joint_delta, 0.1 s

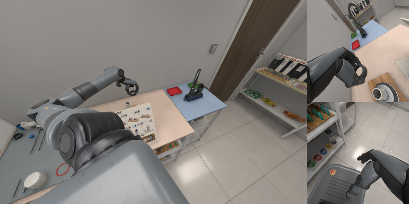R joints -15 13 -32 53 -149 16 -162, 187 -65 585, -37 37 -85, 90 -9 -43, 96, tips 17 -13 122, 29 106 123, 6 107 125, -18 107 121. L joints -45 60 41 102 89 -56 -28, 320 649 1056, 1 0 -100, -100 4 -1, 40, tips 17 -18 124, 26 -74 125, 6 -75 125, -14 -42 56. Torso joints 813. Base. Head 54 46. Camera 90 66 1570, 41 56 -72, 81 -59 0

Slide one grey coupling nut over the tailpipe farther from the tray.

R501499500499500500500500t500500500i500500500m500500500r500500500 L502501498499500501500485t505457484i498522494m500523492r500500500 B499500500 E499500
